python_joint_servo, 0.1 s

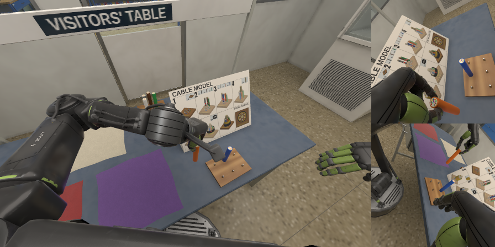R joints 48 105 -58 102 136 -79 -94, 280 -452 1001, 0 0 -100, 9 100 0, 96, tips 15 -12 123, 21 106 124, 4 106 125, -13 107 122, -28 104 102. L joints 77 24 -77 136 51 -95 75, 336 -10 1010, -1 -1 -100, -87 49 0, 6, tips 15 -31 124, 16 -61 125, 7 -45 63, -10 -43 56, -22 -42 51. Torso joints 441. Base. Head 5 50. Camera 98 4 1405, 64 6 -77, 9 -100 0
right.servo_j([0.834, 1.840, -1.018, 1.778, 2.377, -1.373, -1.638])
right.gripper.move(0.096)
right.move_thumb(0.015, -0.012, 0.123)
right.move_index(0.021, 0.106, 0.124)
right.move_middle(0.004, 0.106, 0.125)
right.move_ring(-0.013, 0.107, 0.122)
right.move_little(-0.028, 0.104, 0.102)
left.servo_j([1.345, 0.424, -1.339, 2.372, 0.889, -1.659, 1.303])
left.gripper.move(0.006)
left.move_thumb(0.015, -0.031, 0.124)
left.move_index(0.016, -0.061, 0.125)
left.move_middle(0.007, -0.045, 0.063)
left.move_ring(-0.010, -0.043, 0.056)
left.move_little(-0.022, -0.042, 0.051)
torso.move(0.441)
base.move(0.000, 0.000, 0.000)
head.move(0.087, 0.872)

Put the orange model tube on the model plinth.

left.servo_j([1.350, 0.583, -1.307, 2.402, 0.932, -1.615, 1.248])
left.gripper.move(0.000)
left.move_thumb(0.017, -0.047, 0.119)
left.move_index(0.019, -0.045, 0.120)
left.move_little(-0.021, -0.041, 0.052)
head.move(0.086, 0.872)
